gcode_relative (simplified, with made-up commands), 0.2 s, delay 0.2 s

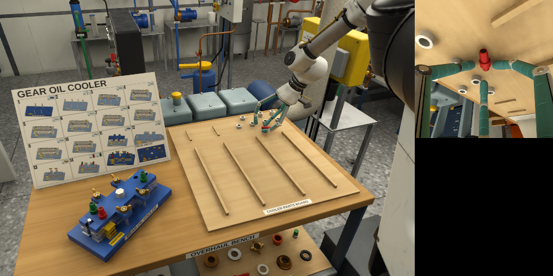R 140 -786 877, 46 -9 -88, 57 80 21, 35, tips 0 -24 199, 20 12 199, -21 12 199. Base. Camera 244 213 1483, 9 -82 -56, -99 -12 1

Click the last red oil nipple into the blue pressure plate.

G91 G1 X-9.4 Y1.3 Z24.6 A-0.2 B-7.5 C3.1 S6.5
M100 (thumb) 0.0 2.7 -0.1
M100 (index) -2.8 -1.6 -0.2
M100 (middle) 2.5 -2.1 -0.2
